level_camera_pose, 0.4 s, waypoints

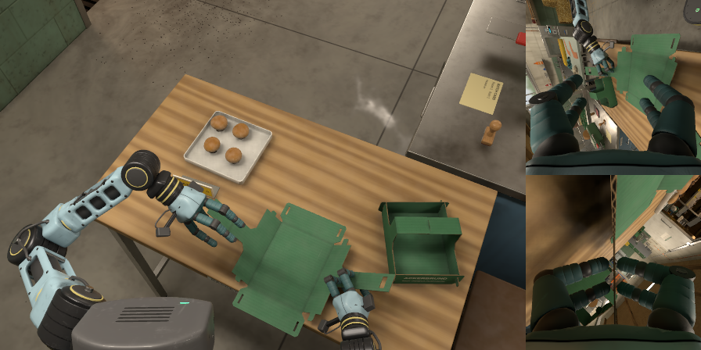R 168 1096 399, 2 40 92, -62 -71 32, 8, tips 19 -12 109, 19 12 109, -19 12 109, -19 -12 109. L -112 921 433, 73 57 -38, -51 82 26, 80, tips 18 48 131, 19 -48 131, -19 -48 131, -19 48 131. Base. Camera 1159, -3 85 53, 100 3 0
R542774350502540592438429532008t500500500i500500500m500500500r500500500 L472730358573557462449582526080t500500500i500500500m500500500r500500500 B500500500

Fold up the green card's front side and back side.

R542774350502540592438429532000t500507499i500493499m500493499r500507499
